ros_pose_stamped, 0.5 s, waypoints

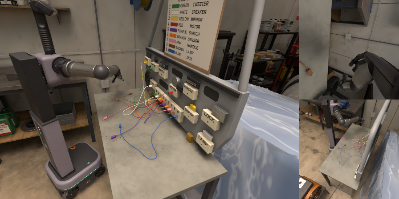R 507 -192 163, 68 -15 -72, 18 98 -4, 16, tips 14 20 91, 14 59 92, 5 37 62, -8 34 55. Base. Camera -349 -1199 673, 69 55 -48, 63 -77 3
pose: {position: {x: 0.5070, y: -0.1924, z: 0.1626}, orientation: {x: 0.079, y: 0.924, z: -0.051, w: 0.371}}
gripper: {position: 0.0159}
thumb: {thumb_x: 0.0144, thumb_y: 0.0195, thumb_z: 0.0905}
index: {index_x: 0.0140, index_y: 0.0591, index_z: 0.0916}
middle: {middle_x: 0.0048, middle_y: 0.0369, middle_z: 0.0620}
ring: {ring_x: -0.0082, ring_y: 0.0338, ring_z: 0.0553}
base: {forward: 0.0000, left: 0.0000, turn_left: 0.000}

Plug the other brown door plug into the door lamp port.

pose: {position: {x: 0.5717, y: -0.2271, z: 0.0365}, orientation: {x: 0.073, y: 0.925, z: -0.034, w: 0.372}}
gripper: {position: 0.0166}
thumb: {thumb_x: 0.0143, thumb_y: 0.0194, thumb_z: 0.0906}
index: {index_x: 0.0141, index_y: 0.0594, index_z: 0.0912}
middle: {middle_x: 0.0048, middle_y: 0.0371, middle_z: 0.0617}
ring: {ring_x: -0.0082, ring_y: 0.0338, ring_z: 0.0554}
